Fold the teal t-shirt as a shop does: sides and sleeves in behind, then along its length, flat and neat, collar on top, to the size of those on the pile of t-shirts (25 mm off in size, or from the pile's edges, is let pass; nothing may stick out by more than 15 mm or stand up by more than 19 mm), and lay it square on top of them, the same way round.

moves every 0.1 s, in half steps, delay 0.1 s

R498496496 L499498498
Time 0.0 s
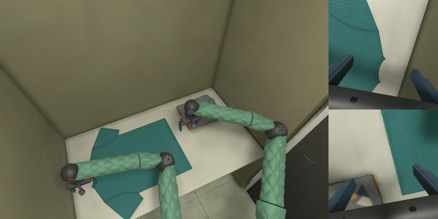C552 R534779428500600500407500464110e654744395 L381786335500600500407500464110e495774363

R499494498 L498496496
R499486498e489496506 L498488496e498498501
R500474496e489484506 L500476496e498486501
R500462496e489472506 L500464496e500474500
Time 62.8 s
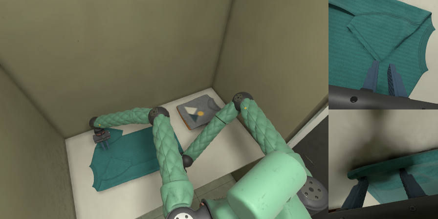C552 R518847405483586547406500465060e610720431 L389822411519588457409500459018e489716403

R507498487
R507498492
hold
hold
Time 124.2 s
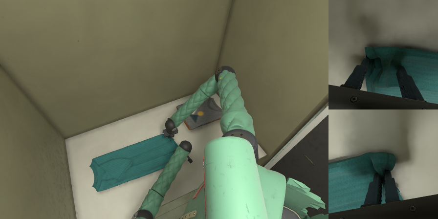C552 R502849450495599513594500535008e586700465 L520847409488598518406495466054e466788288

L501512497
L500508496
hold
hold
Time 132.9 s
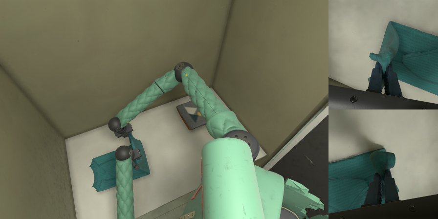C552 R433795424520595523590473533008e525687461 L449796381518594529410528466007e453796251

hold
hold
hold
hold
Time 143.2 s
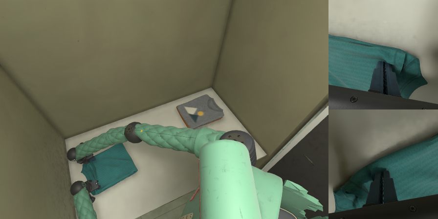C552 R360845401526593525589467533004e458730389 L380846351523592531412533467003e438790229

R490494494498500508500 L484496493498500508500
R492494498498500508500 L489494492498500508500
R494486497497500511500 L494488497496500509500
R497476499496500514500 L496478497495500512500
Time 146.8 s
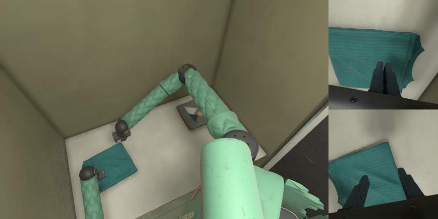C552 R418804420474596513587518545056e531692462 L390815356499598522407507465003e433787227

R583476530499494514500e602488524
R582476528498494513500e598492517
R580478529500494512500e598492512
R580478529500494512500e601490509
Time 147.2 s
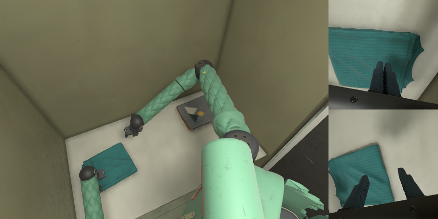C552 R433799426465593511584526548056e554689467 L390815356499598522407507465003e433787227

R576480527500494512500e596490504
R573480526498494513500
R570480523500494512500
R567480522500496512500
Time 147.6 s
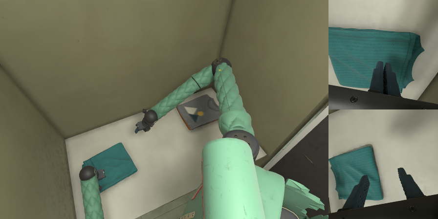C552 R452795433455589509578535552056e578687468 L390815356499598522407507465003e433787227

R562480521499496510500
R558482518499496510500
R554484519500496509500
R547484515499496507500
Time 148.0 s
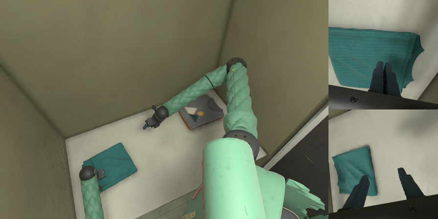C552 R465792437448585507574541554056e598685465 L390815356499598522407507465003e433787227

R539486513499498507500
R533490509
R521494505499498503500
hold
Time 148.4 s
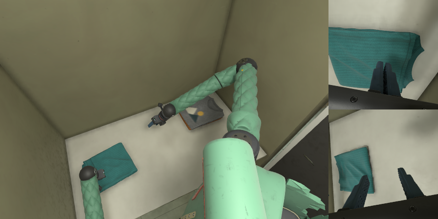C552 R472790440445583506571544555056e611684462 L390815356499598522407507465003e433787227

R501496497
hold
hold
hold
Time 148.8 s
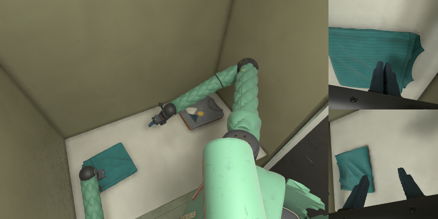C552 R473789441444583505571544555056e612683461 L390815356499598522407507465003e433787228

hold
R500498496
hold
R500498496
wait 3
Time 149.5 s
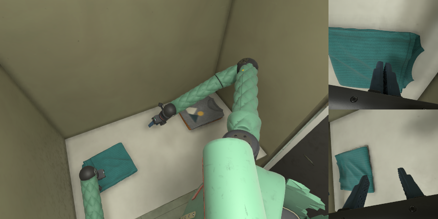C552 R472790440444583505571544555056e612684461 L390815356499598522407507465003e433787227

R501496493498500501500
R499496487496502502500
R498496480492502502500
R496494472486502503500
R493492467481504503500
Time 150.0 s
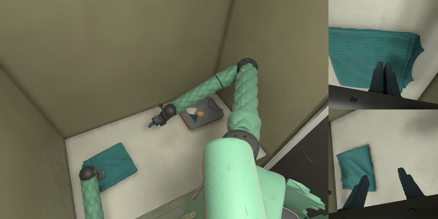C552 R472790438444583503571547553056e612684461 L390815356499598522407507465003e433787227

R492492461478506505500
R491490455473506505500
R491486450470506507500
R487480448466508509500
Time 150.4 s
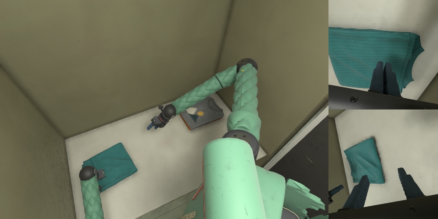C552 R470788431441580492571557542056e611684462 L390815356499598522407507465003e433787227

R487478448464512509500
R483472448460514510500e494514501
R479466450458516511500
R478462452457518512500
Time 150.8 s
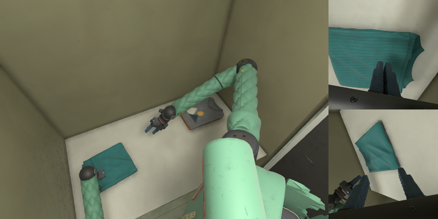C552 R467784421434571477569570520056e612685461 L390815356499598522407507465003e433787227

R476456456455520513500
R473454460452524513500e491512500
R471452468452526513500e490516499
R471450477452530513500e490516499
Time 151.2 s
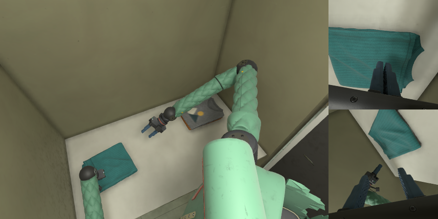C552 R462776413423555467562577485056e612687461 L390815356499598522407507465003e433787228

R471448489450534514500e491516500
R472452499451538511500e494516501
R474458510453540510500e489518501
R478464521454544507500e489516501
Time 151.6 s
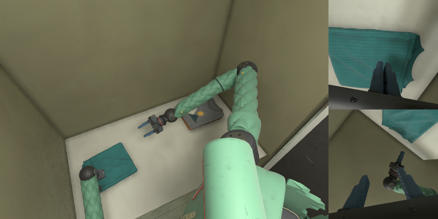C552 R457767412413538469549571450056e613689461 L390815356499598522407507465003e433787228

R483470532453546505500e496516500
R491482542456546503500e499520498
R497492549457548501500e495518498
R505502554458550498500e497516499
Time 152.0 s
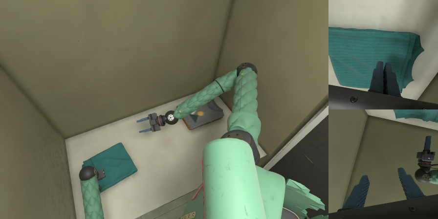C552 R452761420404525490521547414056e613691460 L390815356499598522407507465003e433787228

R514512554460550494500e497514499
R523524554463550491500e499516498
R528530551466548489500e497514499
R537538546467548486500e497514499
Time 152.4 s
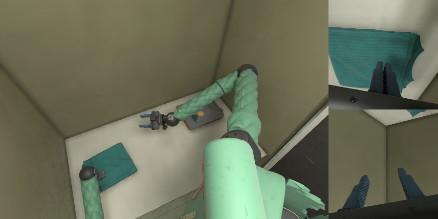C552 R455764432406530517488519403056e614693460 L390815356499598522407507465003e433787228

R544542538471546484500e497514499
R550546532472544481500e496516497
R553546526473540480500e501514497
R557548517476538477500e502514499
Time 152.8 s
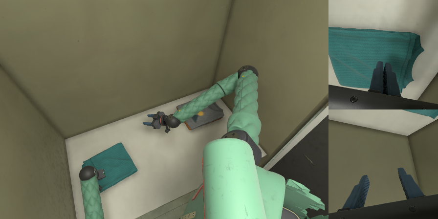C552 R463773441420546538457500410056e615695459 L390815356499598522407507465003e433787228

R559546508479536478500e497514499
R559542504479534478500e497512499
R557538500481530478500e495512498
R553534493483526477500e496512500
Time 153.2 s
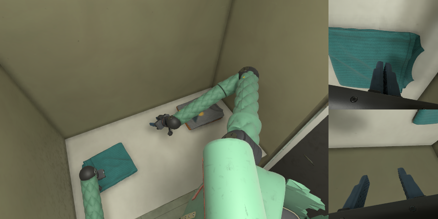C552 R476783444440564547434494425056e617696458 L390815356499598522407507465003e433787228

R552530490484522479500e497512499
R551526488485520481500e496512497
R543520488489518483500e497512499
R539516488490514485500
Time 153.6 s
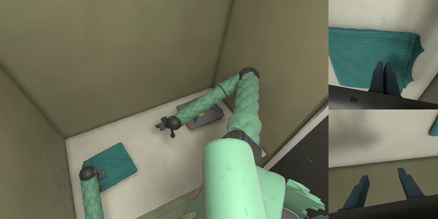C552 R486791443458578547422496438056e617697458 L390815356499598522407507465003e433787228

R531512490492512489500
R525508491495508491500
R516506491496506493500
R511502494
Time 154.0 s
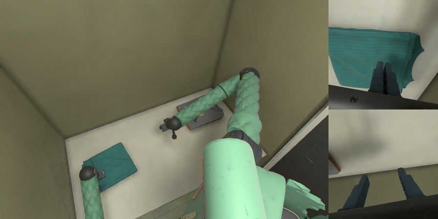C552 R493794441469584545417499445056e618697458 L390815356499598522407507465003e433787228

R503498496499502498500
hold
R501496497
hold
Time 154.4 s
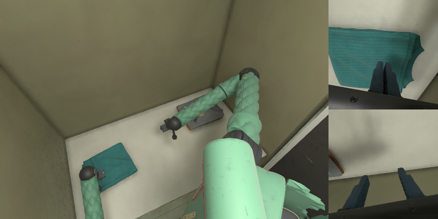C552 R494795440471585545416500446056e617698458 L390815356499598522407507465003e433787228

hold
Re501514497
hold
Re504520495
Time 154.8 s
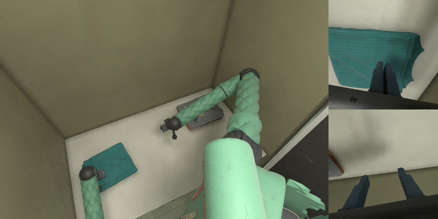C552 R494795440472585545416500446056e618698458 L390815356499598522407507465003e433787228

Re508526493
hold
Re508524493
hold
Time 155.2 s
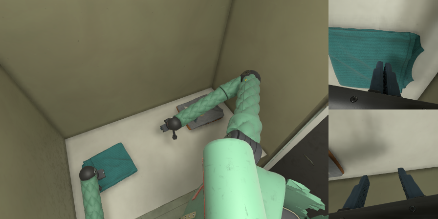C552 R494795440472585545416500446056e620701456 L390815356499598522407507465003e433787228

Re507528492
Re506530490
Re510530490
Re509532488
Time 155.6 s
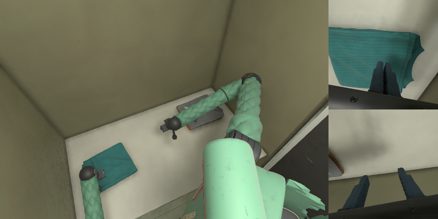C552 R494795440472585545416500446056e622705455 L390815356499598522407507465003e433787228

Re508536486
Re510538485
Re509540484
Re511542483
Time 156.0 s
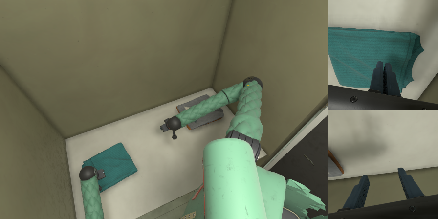C552 R494795440472585545416500446056e624710452 L390815356499598522407507465003e433787228

Re512544480
Re513548477
Re513554474
Re514558472
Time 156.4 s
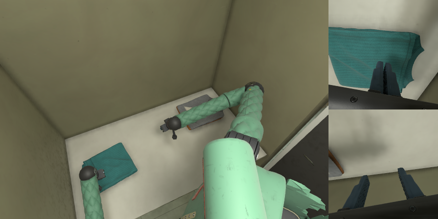C552 R494795440471585544416500446056e628717448 L390815356499598522407507465003e433787228

Re514562467
Re514564463
Re512568459
Re511572458
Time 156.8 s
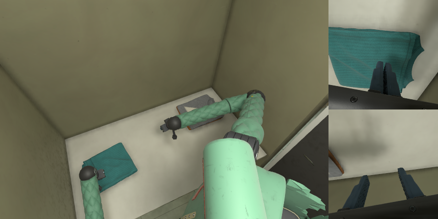C552 R494795440472585544416500446056e631727442 L390815356499598522407507465003e433787228

Re509574454
Re507574450
Re503574448
R500498496e501578444
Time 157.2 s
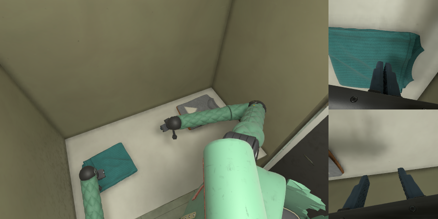C552 R494795440472585544416500446056e635740433 L390815356499598522407507465003e433787228

Re496576443
Re495576441
Re492574440
Re487572439
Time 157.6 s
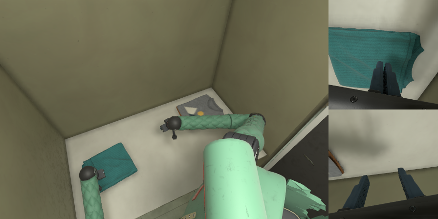C552 R494795440471585544416500446056e636755420 L390815356499598522407507465003e433787228

Re483572436
Re482564442
hold
hold
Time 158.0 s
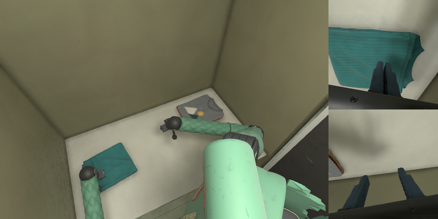C552 R494795440472585544416500446056e634769407 L390815356499598522407507465003e433787228

hold
Re493506499 L503498501500500500533
L507496512
L514494526501498502500
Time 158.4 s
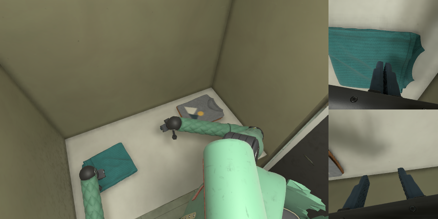C552 R494795440472585545416500446056e633770406 L390815357499598522407507465011e433787228

L521492539501496502500
L525492546498494501500
L528490555498494501500
L532492562499496503500
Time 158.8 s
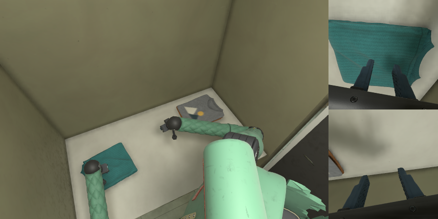C552 R494795440472585545416500446056e633771405 L394814366498598521408506462036e434787235

L535490568501496502500
L537488571501494502500
L539488575499492503500
L541490578499492503500
